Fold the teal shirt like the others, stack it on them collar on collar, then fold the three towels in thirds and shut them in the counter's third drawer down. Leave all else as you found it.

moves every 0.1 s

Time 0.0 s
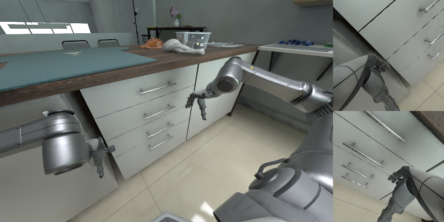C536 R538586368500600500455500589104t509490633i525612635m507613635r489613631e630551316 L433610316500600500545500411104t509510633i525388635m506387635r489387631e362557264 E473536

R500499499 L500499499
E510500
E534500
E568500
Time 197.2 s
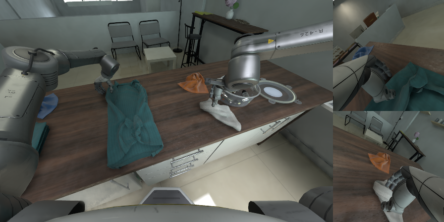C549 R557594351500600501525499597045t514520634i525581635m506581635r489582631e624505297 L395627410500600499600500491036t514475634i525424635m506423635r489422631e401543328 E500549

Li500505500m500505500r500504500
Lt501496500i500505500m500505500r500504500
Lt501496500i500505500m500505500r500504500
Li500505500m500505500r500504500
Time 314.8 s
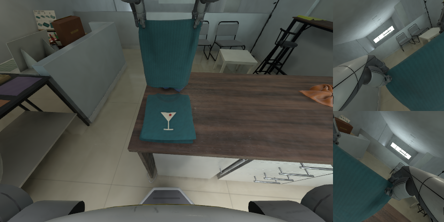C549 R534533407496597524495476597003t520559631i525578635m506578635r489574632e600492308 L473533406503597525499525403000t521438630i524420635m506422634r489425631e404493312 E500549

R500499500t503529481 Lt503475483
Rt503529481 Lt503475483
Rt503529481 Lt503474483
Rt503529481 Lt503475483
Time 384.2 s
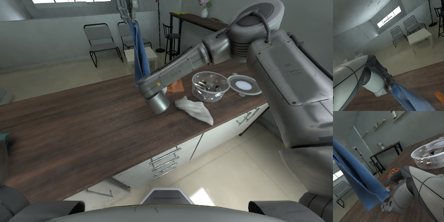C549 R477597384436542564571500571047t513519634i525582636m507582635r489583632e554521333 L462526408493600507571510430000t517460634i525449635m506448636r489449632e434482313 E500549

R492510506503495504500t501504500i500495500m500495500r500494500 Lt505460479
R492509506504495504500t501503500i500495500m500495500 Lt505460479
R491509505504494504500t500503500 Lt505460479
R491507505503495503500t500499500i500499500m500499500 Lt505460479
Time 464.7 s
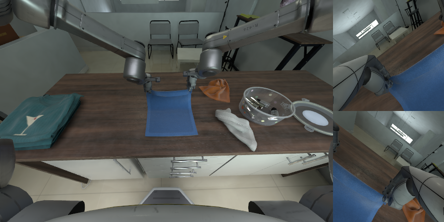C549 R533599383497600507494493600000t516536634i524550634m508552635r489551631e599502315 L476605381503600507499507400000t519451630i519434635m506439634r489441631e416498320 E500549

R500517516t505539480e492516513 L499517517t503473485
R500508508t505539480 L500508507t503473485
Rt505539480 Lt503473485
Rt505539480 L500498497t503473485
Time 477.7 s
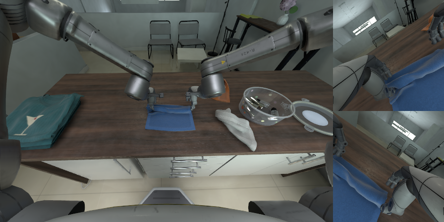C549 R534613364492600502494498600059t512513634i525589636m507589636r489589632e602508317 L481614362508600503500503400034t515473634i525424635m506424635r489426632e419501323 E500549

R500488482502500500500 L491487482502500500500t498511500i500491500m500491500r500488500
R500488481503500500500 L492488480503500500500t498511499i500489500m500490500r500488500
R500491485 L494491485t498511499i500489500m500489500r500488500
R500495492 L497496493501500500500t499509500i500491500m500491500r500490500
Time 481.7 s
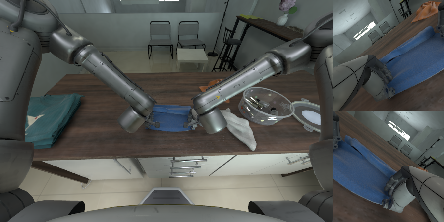C548 R534628340497600507499493600019t515527634i525563635m506560635r489558632e599521325 L477628342504600507495507400019t515472634i525436635m506439635r489443632e422514330 E500549

Ri500496500m500496500r500494500 Li500504500m500505500r500505500
Ri500496500m500495500r500494500 Li500505500m500505500r500505500
Ri500496500m500495500 Li500505500m500505500
Ri500495500m500495500 Li500505500m500505500
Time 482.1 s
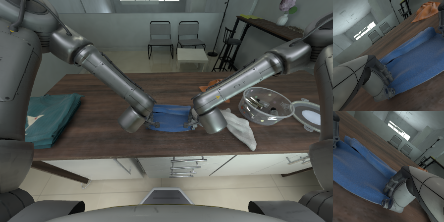C548 R534628340497600507499493600014t515527634i525558635m507555636r489551632e599521325 L477628342504600507495508400014t515473634i525442635m507445635r489448632e422514330 E500549

Ri500495500m500495500 Li500505500m500505500
Ri500495500 Li500505500
Rt500501500i500495499 Li500505499
Rt502519496i498493497m499495497 Lt501489499i499504498m500502499
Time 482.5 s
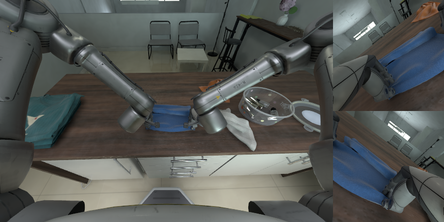C549 R534628340497600507499493600010t515526634i525553635m507552636r489551632e599521325 L477628342504600508495508400009t515473634i525447635m507449635r489448632e422514330 E500549

Rt504535489i496486493m499491495 Lt503473493i497511495m499507497
Rt506544481i495482489m499488492 Lt505459484i495517491m499510494
Rt505540481i496482490 Lt505458481i495519490m499512493
Rt505540481m499488493 Lt505460482i495519490
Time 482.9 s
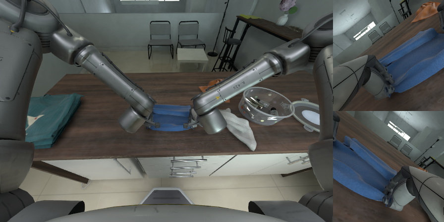C549 R534628340497600507499493600000t516535633i524550634m505550634r489551632e598522325 L477628341504600507495508400001t516466633i524450634m504449635r489449632e422514330 E500549

Rt505539482 Lt505460482
Rt505539482i495480490 Lt505460481i494521489
Rt505540481i495479489 Lt505459481
Rt505540481 Lt505459480
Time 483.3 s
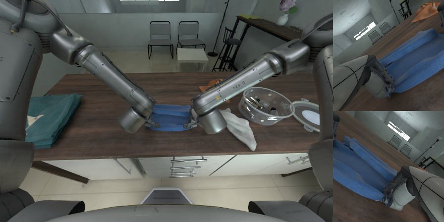C549 R534628340497600508499492600000t516535633i524550634m505550635r489551632e598522325 L477628341504600508495508400000t516466634i524450634m505449635r489449632e422514330 E500549

R501502500t505541480 L499503500t505458480i494521488
R501497500t505541480 L499498500t505458480
R501492500t505541480 L499493500t505458480
R500487500t505541480i494479488 L499488500t505458480
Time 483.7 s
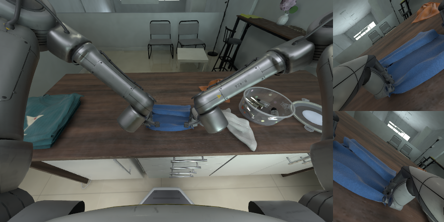C549 R535626340497600507499492600000t516535633i524550634m505550635r489551632e599520323 L477626341504600507495508400000t516465634i524450634m505448636r489449632e421512329 E500549

R499483499t505541480 L499484499t505459480m500513492
R499477501t505541480e502478492 L499476500t505459480
R499470504t505541480 L499470503t505459480
R499467505t505540480 L499467506t505459480e494469482
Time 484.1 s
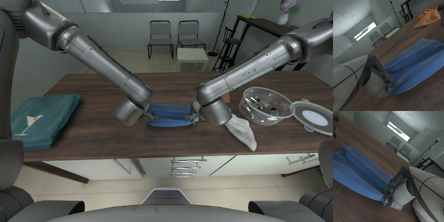C549 R534616341497600508499492600000t516536633i524550634m505551635r489551632e600512320 L477616342504600508495508400000t516465634i524449634m508448636r489449632e419504325 E500549

R500469505t505540480 L500470506t505459480
R500481503t505540480 L500481503t505459480
R500493501t505540480 Lt505459480
Rt505540480 L500499500t505459480
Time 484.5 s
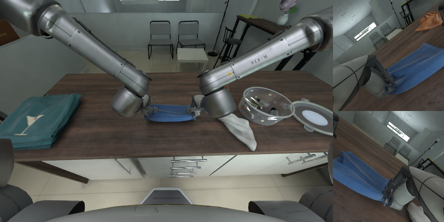C549 R534609343497600508499492600000t516536633i524550634m505551635r489551632e602505316 L477609344504600508495508400000t516465634i524449634m508448636r489449632e417496320 E500549

Rt505540480 Lt505459480
Rt505540480 Lt505459480
Rt505540480 Lt505459480
Rt505540480 Lt505459480
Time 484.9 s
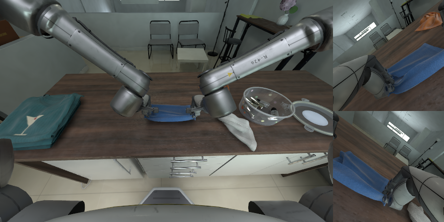C549 R534609343497600508499492600000t516536633i524550634m505551635r489551632e602505315 L477609344504600508495508400000t516465634i524449634m508448636r489449632e417496320 E500549

R499499499t505540480 L499498500t505459480
R499497501t505540480 L499491504t505459480
R499495501t505540480 L499485507t505459480
R500494501t505540480 L500482508t505459480
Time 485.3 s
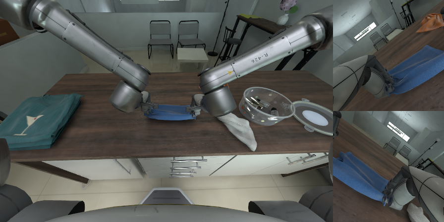C549 R534609343497600508499492600000t516536633i524550634m505551635r489551632e602504315 L477606346504600508495508400000t516465634i524449634m508448636r489449632e416493317 E500549

R500495501t505540480 L500481508t505459480
R499495501t505540480 L500482508t505459480
R499496501t505540480 L499484507t505459480
R499497500t505540480 L499490504t505459480
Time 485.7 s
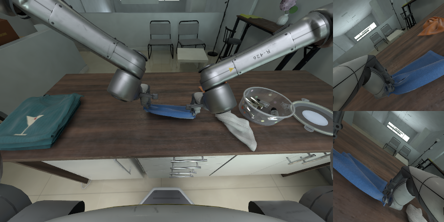C549 R534607344497600508499492600000t516536633i524550634m505551635r489551632e603503314 L477598350504600508495508400000t516465634i524449635m508448636r489449632e414488313 E500549

Rt505540480 Lt505459480
Rt505540480 L500500499t505459480
Rt505540480 Lt505459480
Rt505540480 Lt505459480
Rt505540480 Lt505459480
R500499499t505540480 Lt505459480
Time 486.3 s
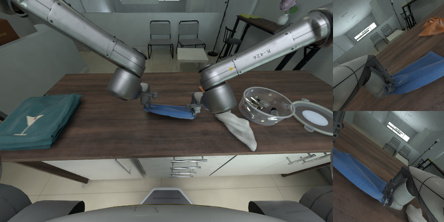C549 R534606344497600508499492600000t516536633i524550634m505551635r489551632e603503314 L477598350504600508495508400000t516465634i524449635m508448636r489449632e413488313 E500549

R500490505500499500500t505540480 L500492502t505459480e501495496
R500477513t505540480 L499482508500499500500t505459480e499489491
R500468518500499500500t505540480 L499475511t505459480e497487488
R499466518500498500500t505540480 L499474511500499500500t505459480
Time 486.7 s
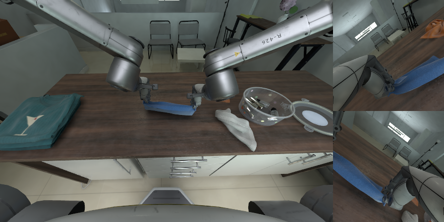C549 R534597350497600507498493600000t516536633i524550634m505551635r489551632e605498309 L477591354504600508496508400000t516465634i524449634m508448636r489449632e413484309 E500549

R499467519t505540480 L499474512501499500500t505459480
R500467520500499500500t505540480e504486486 L499474513500498500500t505459480
R499467520500499500500t505540480e502487487 L499475513500498500500t505459480
R499466519501498500500t505540480e503490489 L499475512t505459480
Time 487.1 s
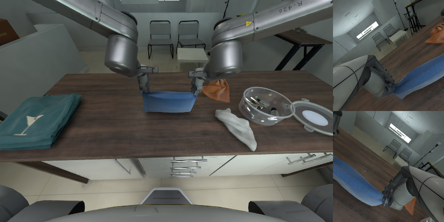C549 R534583359497600507496493600000t516536633i524550634m505551635r489551632e607491303 L476581359503600508498508400000t516465634i524449634m508448636r489449632e410479304 E500549

R499466518t505540480e504493491 L499475511500499500500t505459480
R500467519t505540480e502494493 L499474511t505459480
R500469521500499500500t505540480e500497496 L499474515501499500500t505459480
R499471524t505540480e498498500 L499473521t505459480
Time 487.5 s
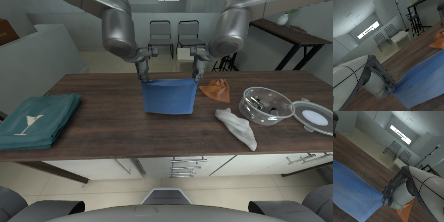C549 R534570368497600507494492600000t516536633i524550634m505551635r489551632e608488299 L476570366503600508500508400000t516465634i524449634m508448636r489449632e408477300 E500549

R499473525501500501500t505540480 L499473525t505459480
R499474525t505540480 L499473526501500499500t505459480
R499474525501500500500t505540480 L498473525t505459480
R498472525t505540480 L498473525501500500500t505459480
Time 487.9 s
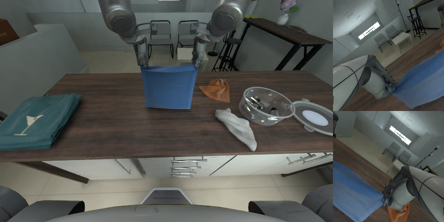C549 R533559379497600508494492599000t516536633i524550634m505551635r489551632e606488300 L476558377503600509500509400000t516465634i524449635m508448636r489449632e407478300 E500549

R498472524502500500500t505540480 L499473524501500500500t505459480
R499473525t505540480 L499473525502500500500t505459480e505503506
R500478523t505540480 L499477523t505459480e506503507
R500485521t505540480 L499484521t505459480e506505509
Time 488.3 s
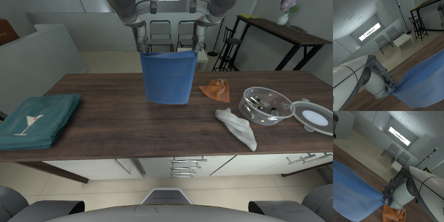C549 R533549389497600509494491599000t516536633i524550634m505551635r489551632e603488303 L475549388503599510500510401000t516465634i524449635m508448636r489449632e408479302 E500549

R499489519502500500500t505540480 L499489519t505459480
R499489519t505540480 L499490519t505459480
R499488519t505540480 L499489519502500500500t505459480
R499489519t505540480 L499488519t505459480
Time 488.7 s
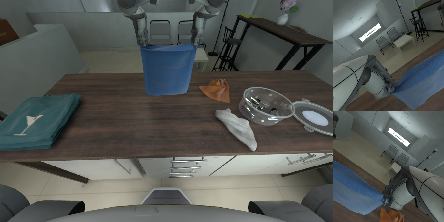C549 R533545397497599510494490599000t516536633i524550634m505551635r489551632e600489306 L475545395503599511499511401000t516465634i524449635m508447636r489449632e410481305 E500549

R499489519501500500500t505540480 L499489518t505459480
R499489519t505540480 L499489518t505459480
R499492516t505540480 L499492516t505459480
R499497511t505540480 L500496512t505459480
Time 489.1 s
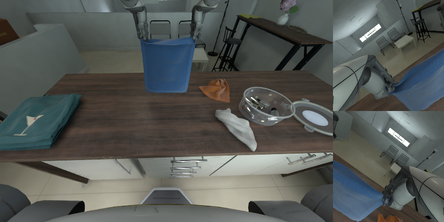C549 R532541406497599510494489599000t516536633i524550634m505551635r489551632e596492310 L475541404503599511499511401000t516465634i524449635m508447636r489449632e413484309 E500549

R500498508t505540480e492503506 L500498509t505459480
R500498507t505540480 L499499507t505459480
R499498508501500500500t505540480 L499499507501500500500t505459480
R499500508t505540480 L499499508t505459480
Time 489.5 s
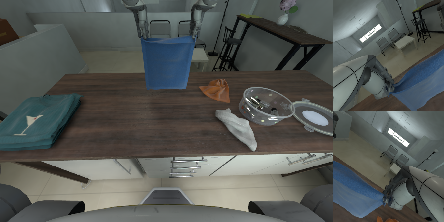C549 R532541410497599511494489599000t516536633i524550634m505551635r489551632e593492312 L475541408503599512499512401000t516465634i524449635m508447636r489449632e414486311 E500549

R500500506501500500500t505540480 L500499506t505459480
R500499502t505540480 L500500502t505459480
Rt505540480 Lt505459480
Rt505540480 Lt505459480
